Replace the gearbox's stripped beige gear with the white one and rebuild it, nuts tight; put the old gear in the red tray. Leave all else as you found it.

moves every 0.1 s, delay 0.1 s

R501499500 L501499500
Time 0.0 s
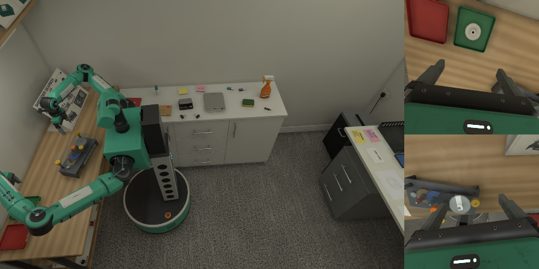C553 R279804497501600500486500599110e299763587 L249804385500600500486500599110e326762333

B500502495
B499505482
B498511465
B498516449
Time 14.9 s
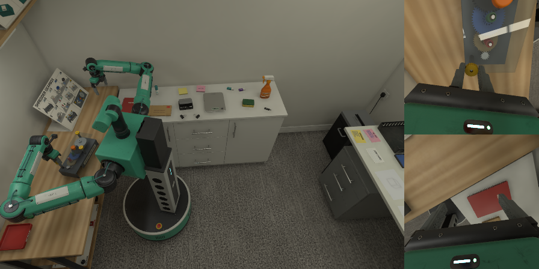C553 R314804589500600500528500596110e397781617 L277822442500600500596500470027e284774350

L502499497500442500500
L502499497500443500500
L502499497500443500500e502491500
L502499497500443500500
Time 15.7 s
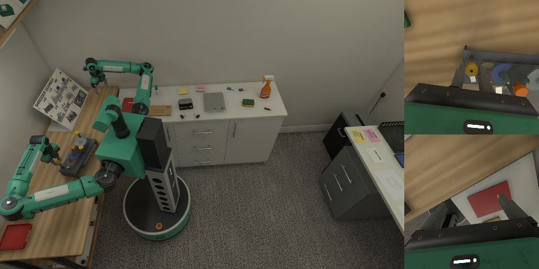C553 R314804589500600500528500596110e397781617 L277822442499600500521500598027e286766349

L503499498501442499500
L503499498501442499500
L503499498501443500500e503490500
L503499499501455500500
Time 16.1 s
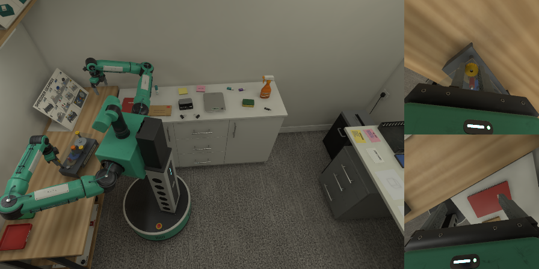C553 R314804589500600500528500596110e397781617 L277822442500600499441500581027e287763350

L503499499501477500500
hold
hold
L502499499501501500510
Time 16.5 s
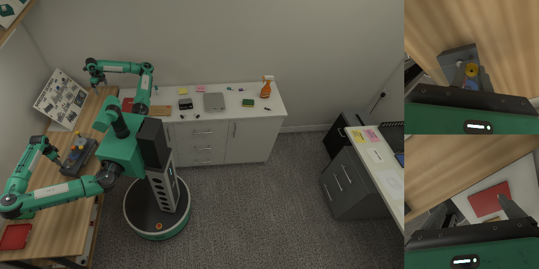C553 R314804589500600500528500596110e397781617 L277822442500600499419501559027e288760350

L502499499501501500507
hold
L501500499
L501500499500504500500
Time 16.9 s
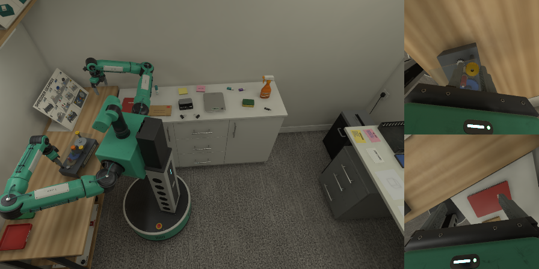C553 R314804589500600500528500596110e397781617 L277822442500600500420500559034e288760350

L501500499500522500500
L501499499500543500500e498507499
L501499499500554500500
L501499499500556500500
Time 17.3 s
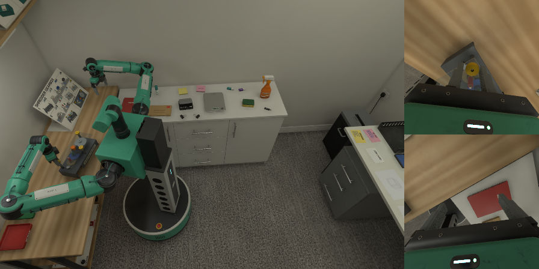C553 R314804589500600500528500596110e397781617 L277822442500600500450500587034e288762350

L501500499500556500500e497509500
L500500499500556500500
L501499499500555500500
L501499499500556500500e497510500
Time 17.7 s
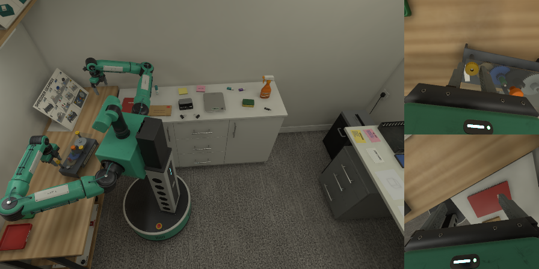C553 R314804589500600500528500596110e397781617 L277822442500600500528500596034e286766349

L501500499500556501500
L501500499500556501500
L501499499499556500500e497507501
L500499499499556500500
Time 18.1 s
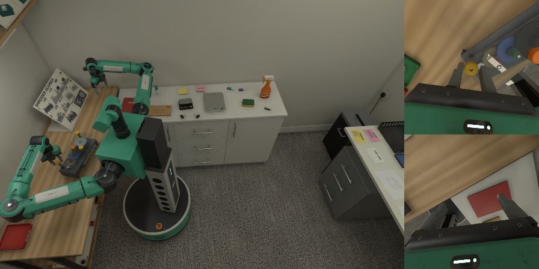C553 R314804589500600500528500596110e397781617 L277822442500600501589500546034e285770349

L500499499500556500500
L501500499500556500500e498508500
L501500498500556501500
L501499499500556501500
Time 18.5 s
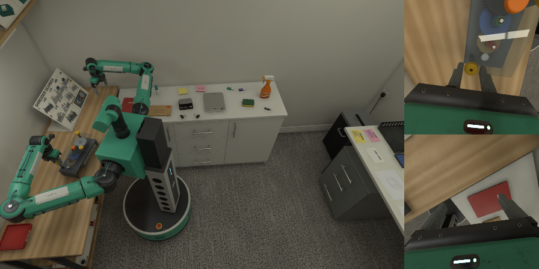C553 R314804589500600500528500596110e397781617 L277822442500600500594500467034e285773349

L501499499500556500500e498508502
L501499499499556500500
L501500499499556501500
L501500499500556500500e498508501
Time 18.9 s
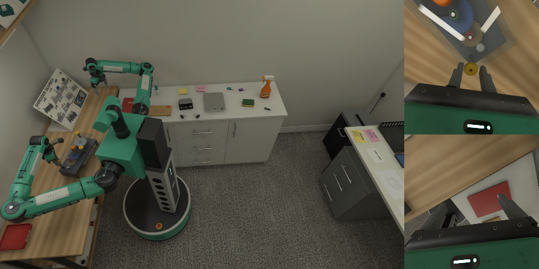C553 R314804589500600500528500596110e397782617 L277822442500600500541500409034e284776349

L501499499500556500500
L501499499500556500500e499504500
L501500499500556500500
L500499499500553500500
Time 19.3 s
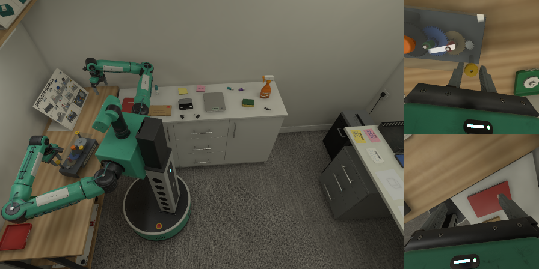C553 R314804589500600500528500596110e397781617 L277822442500600500462500407034e283779350

L501499499500541500500
L501500499500525500500
L501500499500512501500
hold
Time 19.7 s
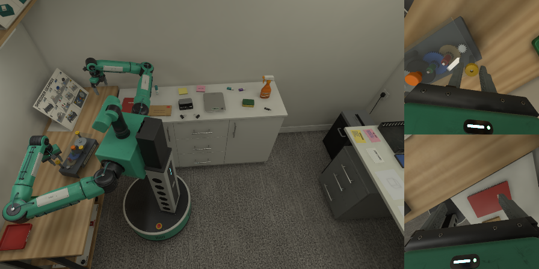C553 R314804589500600500528500596110e397781617 L277822442500600500421500438034e283781350

hold
L500499499500499500466
hold
hold
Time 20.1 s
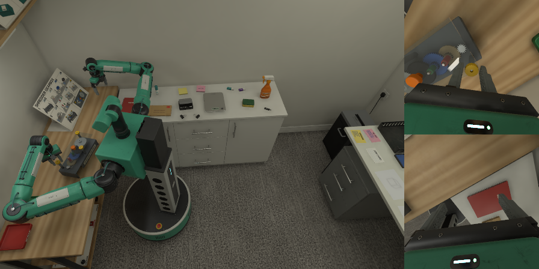C553 R314804589500600500528500596110e397781617 L277822442500600500421500439034e283781350

hold
hold
hold
L501499499501496500500
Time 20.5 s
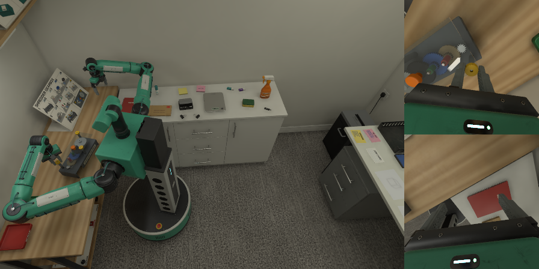C553 R314804589500600500528500596110e397781617 L277822442500600500421500439027e283781350

L501499499501477500500e501496499
L501499499501456500500
L501499499501445500500
L501499498501443500500e502492499
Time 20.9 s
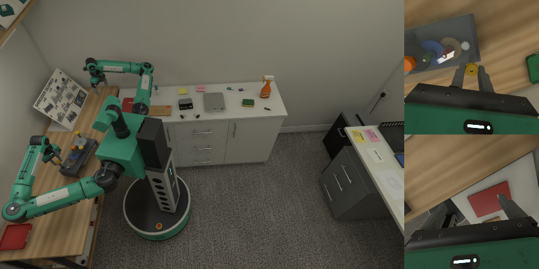C553 R314804589500600500528500596110e397781617 L277822442500600500453500412027e283780350

L501499498501443500500
L501499498501442500500
L501499498501442500500e502492499
L501499498501442500500
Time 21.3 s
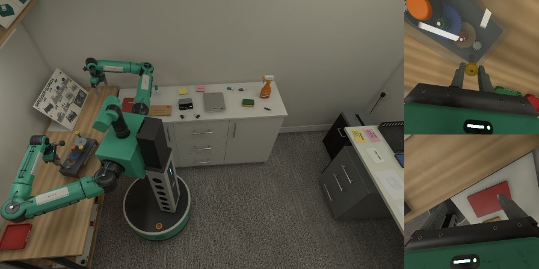C553 R314804589500600500528500596110e397781617 L277822442500600499533500406027e283777350

L501499498501443500500
L501499498501442500500
L501499498501442501500e502493498
L501499498501443501500
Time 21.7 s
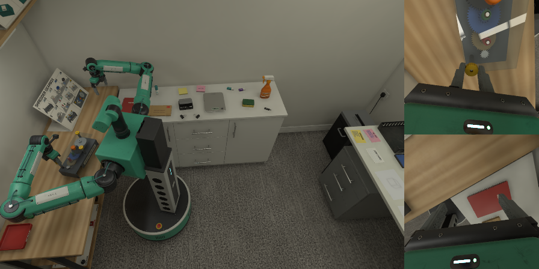C553 R314804589500600500528500596110e397781617 L277822442500600500592500461027e284774350

L502499497501443501500e503490499
L502499497501443500500
L502499497500442500500
L502499497500442500500e502491501
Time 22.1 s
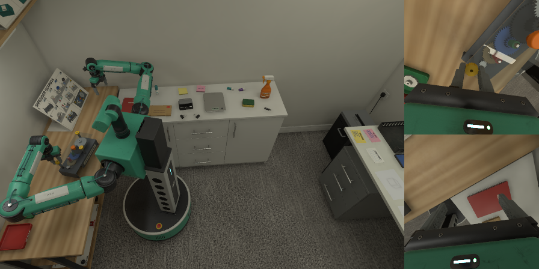C553 R314804589500600500528500596110e397781617 L277822442500600501591500542027e285771349

L502499498500443500500
L502499498500443500500e502490501
L502499498500443499500
L502499498501443499500e503490500
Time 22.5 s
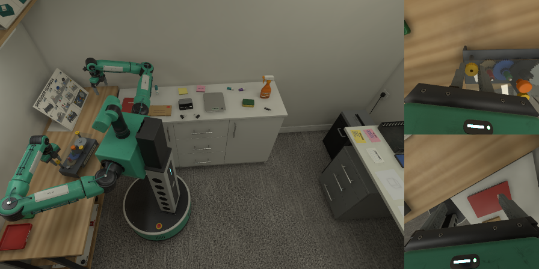C553 R314804589500600500528500596110e397781617 L277822442499600500530500595027e286767349

L503499498501442500500
L503499498501442500500
L503499498501443500500e503491500
L502499498501447500500
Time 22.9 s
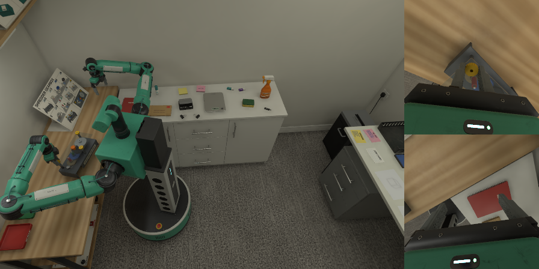C553 R314804589500600500528500596110e397781617 L277822442500600500450500586027e287763350

L502499499501466500500
L502499499501487500500
hold
L502499499501500500500
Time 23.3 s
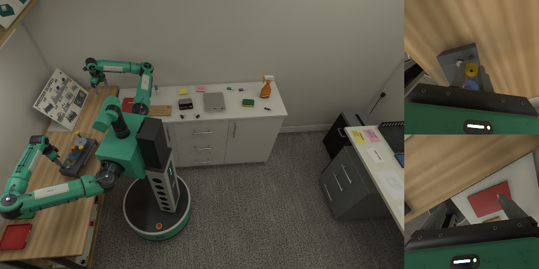C553 R314804589500600500528500596110e397781617 L277822442500600499419500559027e288760350

L502499499501500500510
L502499499501500500507
hold
hold
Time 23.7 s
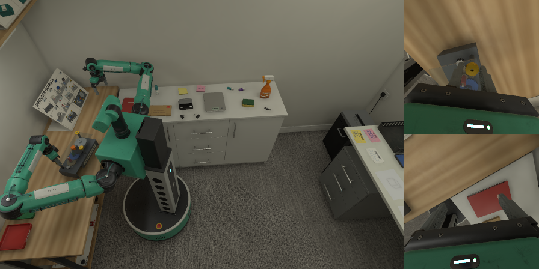C553 R314804589500600500528500596110e397781617 L277821442500600500419500559034e288760350

L501500499500504500500
L501500499500523500500
L501499499500543501500e498506500
L500499498500554501500
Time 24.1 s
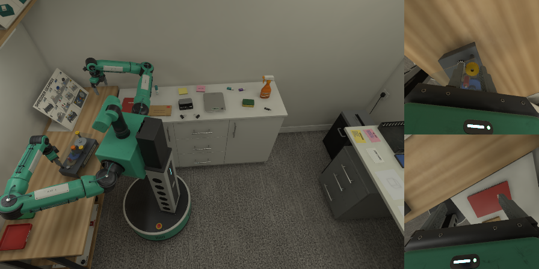C553 R314804589500600500528500596110e397781617 L277822442500600500434500575034e288761350

L501499499500556500500
L501500499499556500500e496510501
L501499499499556500500
L501499499500556500500
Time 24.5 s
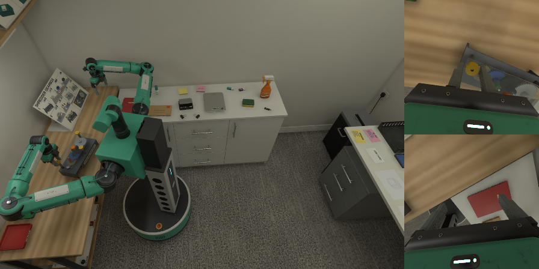C553 R314804589500600500528500596110e397781617 L277821442500600500508500600034e287765349

L501500499500556500500e498508500
L501500499500556500500
L501499499499556500500
L500499499499556500500
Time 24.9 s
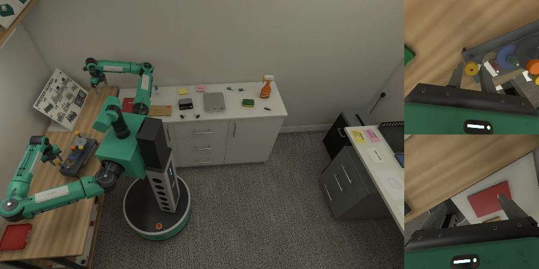C553 R314804589500600500528500596110e397782617 L277821442500600500578500563034e286768349

L501500499500556500500e498507500
L501500499500556500500
L501499499500556501500
L501499499500556501500
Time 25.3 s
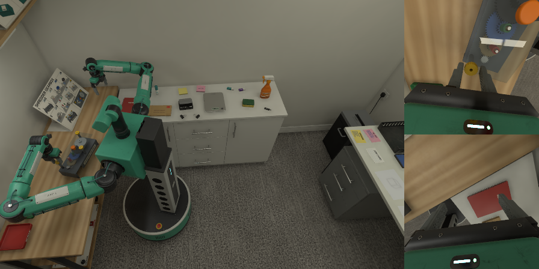C553 R314804589500600500528500596110e397781617 L277822442500600500599500486034e285772349

L501499499500556500500e498507501
L501500498499556500500
L500499499500556500500
L501500499500556500500e498508502
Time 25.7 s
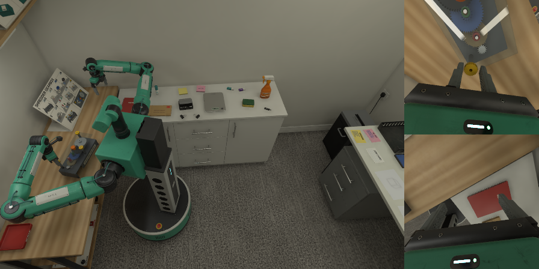C553 R314804589500600500528500596110e397781617 L277821442500600500558500419034e284775349

L501500499500556501500
L501499499500556501500e499505500
L501499499500556500500
L501499499500556500500
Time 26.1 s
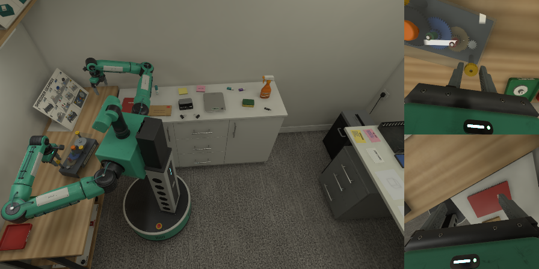C553 R314804589500600500528500596110e397781617 L277821442500600500481500402034e283778350

L501500499500553500500e498507503
L500500499500540500500
L500499499500525500500
L501499499500511501500
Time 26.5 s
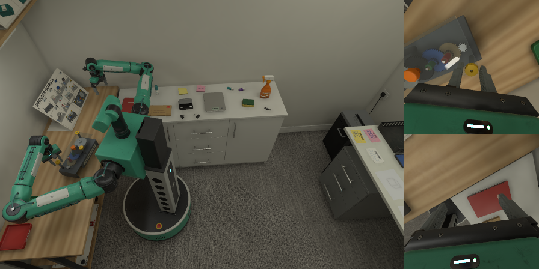C553 R314804589500600500528500596110e397781617 L277822442500600500425500434034e283781350

hold
L501499499500500500500
L501499499500500500466
hold
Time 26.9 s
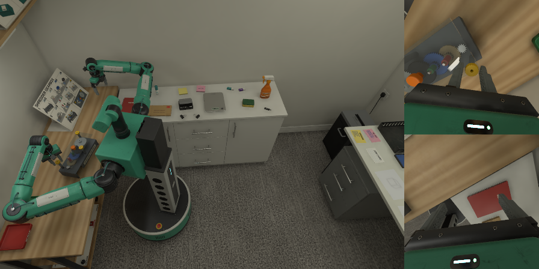C553 R314804589500600500528500596110e397781617 L277821442500600500421500439034e283781350

L501500499
hold
L501500499500496500500
L501500499501477500500
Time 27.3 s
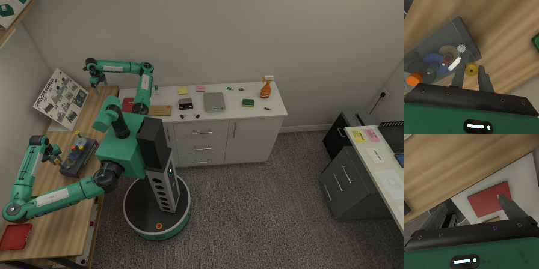C553 R314804589500600500528500596110e397781617 L277821442500600500421500439027e283781350

L501500499501456500500e501495500
L501500499500445500500
L501500499501443500500e502492498
L501500499501442500500
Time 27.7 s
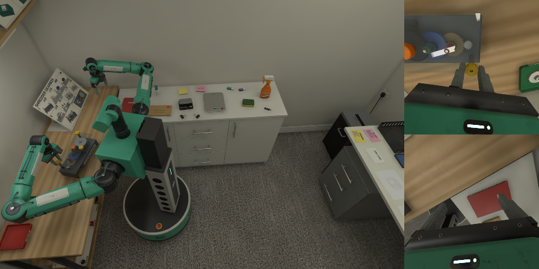C553 R314804589500600500528500596110e397781617 L277821442500600500472500404027e283779350

L501500498501442500500
L501500498501442500500e502492499
L501500498501442500500
L501500498501443500500
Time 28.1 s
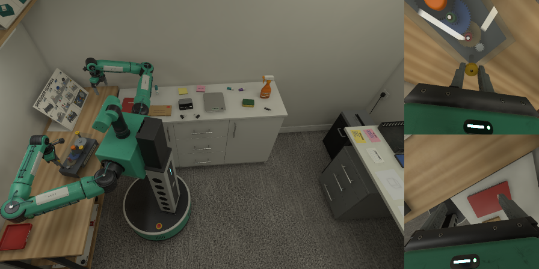C553 R314804589500600500528500596110e397781617 L277821442500600500552500414027e284776350

L501500498501442500500
L501500497501442500500e502493499
L501500497501443500500
L501500497501443500500e503491499
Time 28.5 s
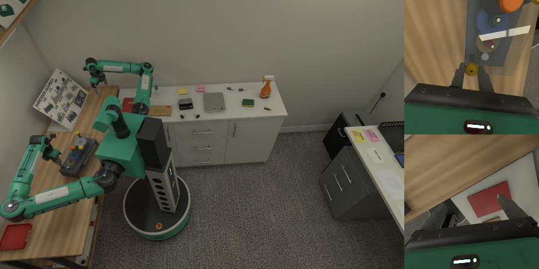C553 R314804589500600500528500596110e397781617 L277821442500600500598500481027e284773350

L502500497500443500500
L502500497500443500500
L502500497500442500500e502491500
L502500497500442500500
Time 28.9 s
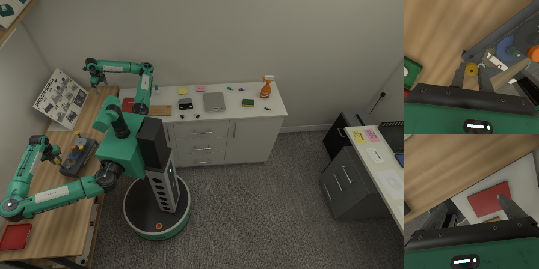C553 R314804589500600500528500596110e397782617 L277821442500600500580500560027e285770349

L503500497500443500500
L503500497500442500500e502491501
L503500498501443499500
L503500498501443499500e503490501
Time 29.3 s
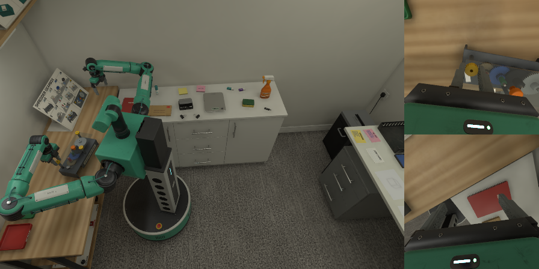C553 R314804589500600500528500596110e397781617 L277821442499600500509500600027e286766349

L503500498501443499500
L503499498500443500500
L502499499500447500500e502490502
L502497499500466499500
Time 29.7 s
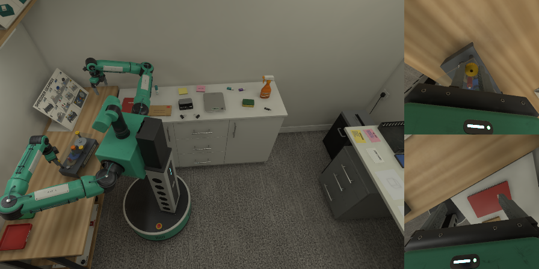C553 R314804589500600500528500596110e397782617 L277821442499600500433499575027e288762349

L502496499
L502496499500498500500
hold
hold
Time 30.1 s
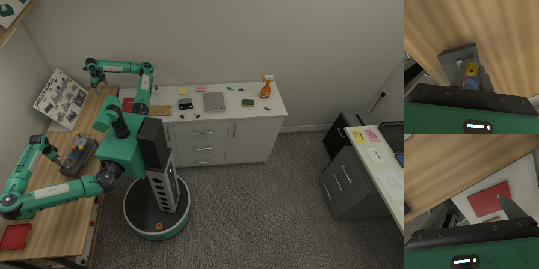C553 R314804589500600500528500596110e397781617 L277820442500600500419500559027e288760350

L502499499
L502497499
L502488499
L502478498501504500500
L501474492500521500500
L499477484500539500500e506503488
